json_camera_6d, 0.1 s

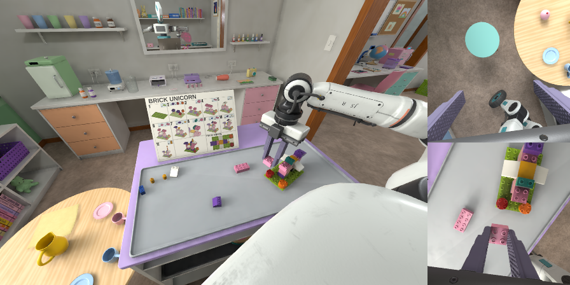R 207 61 531, -1 76 64, 62 51 -59, 31. L -510 423 44, 0 76 65, -7 -65 76, 128. Base. Head -37 40. Camera 532, 0 -76 -65
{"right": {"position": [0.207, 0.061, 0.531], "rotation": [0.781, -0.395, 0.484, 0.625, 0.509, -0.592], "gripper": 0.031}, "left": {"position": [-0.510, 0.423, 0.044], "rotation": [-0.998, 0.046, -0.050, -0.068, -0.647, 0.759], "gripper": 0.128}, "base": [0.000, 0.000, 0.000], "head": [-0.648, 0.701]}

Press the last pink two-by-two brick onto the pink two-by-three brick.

{"right": {"position": [0.261, 0.049, 0.539], "rotation": [0.802, -0.383, 0.458, 0.597, 0.518, -0.612], "gripper": 0.000}, "left": {"position": [-0.511, 0.423, 0.044], "rotation": [-0.998, 0.045, -0.051, -0.068, -0.646, 0.760], "gripper": 0.128}, "base": [0.000, 0.000, 0.000], "head": [-0.646, 0.702]}
